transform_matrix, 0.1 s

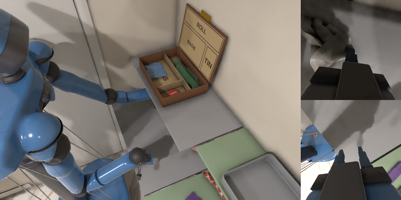R 405 -180 102, 21 24 -95, 92 -39 11, 45. L 714 181 18, 35 0 -94, 0 -100 0, 0. Base. Camera 303 -669 1196, 20 63 -75, 93 -36 -5
right matrix: 0.341 0.917 0.209 0.405 0.891 -0.386 0.238 -0.180 0.298 0.105 -0.949 0.102; gripper: 0.045
left matrix: 0.937 0.001 0.349 0.714 0.001 -1.000 0.000 0.181 0.349 0.000 -0.937 0.018; gripper: 0.000
base: 0.000 0.000 0.000

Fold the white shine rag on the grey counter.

right matrix: 0.341 0.917 0.209 0.405 0.892 -0.386 0.237 -0.180 0.298 0.105 -0.949 0.102
left matrix: 0.938 0.001 0.347 0.694 0.002 -1.000 -0.001 0.163 0.347 0.002 -0.938 0.015
